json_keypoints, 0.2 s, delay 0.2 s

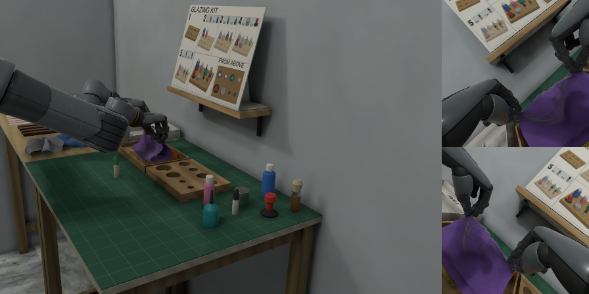R 664 128 97, 42 9 -90, 88 19 43, 0, tips 15 41 124, 23 47 123, 6 50 124, -14 43 56. L 680 293 102, 42 -8 -90, -88 19 -43, 0, tips 16 -43 124, 24 -57 124, 6 -55 126, -14 -43 56. Base. Camera 49 -1109 531, 55 77 -32, 82 -57 5
{"right": {"points": [613.1, 116.9, 204.9, 654.8, 125.8, 92.3, 672.5, 129.5, 100.9], "thumb": [14.7, 41.5, 123.8], "index": [23.4, 46.6, 123.5], "middle": [5.6, 49.7, 124.3], "ring": [-13.6, 42.7, 56.2]}, "left": {"points": [629.9, 302.9, 210.3, 671.3, 295.0, 97.5, 688.9, 291.1, 106.0], "thumb": [15.8, -43.4, 124.2], "index": [24.4, -57.3, 124.1], "middle": [5.6, -55.2, 125.6], "ring": [-13.6, -43.3, 56.1]}, "base": [0.0, 0.0, 0.000]}

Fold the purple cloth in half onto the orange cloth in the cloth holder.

{"right": {"points": [616.0, 116.5, 199.6, 661.0, 125.7, 88.3, 678.4, 129.5, 97.5], "thumb": [23.3, 81.2, 100.9], "index": [21.9, 29.1, 114.1], "middle": [5.6, 32.0, 112.9], "ring": [-13.4, 42.3, 56.5]}, "left": {"points": [632.3, 303.4, 204.2, 677.3, 294.6, 92.8, 694.7, 290.8, 102.0], "thumb": [23.5, -84.0, 99.9], "index": [22.7, -39.1, 115.7], "middle": [5.6, -32.5, 112.1], "ring": [-13.4, -43.4, 56.0]}}
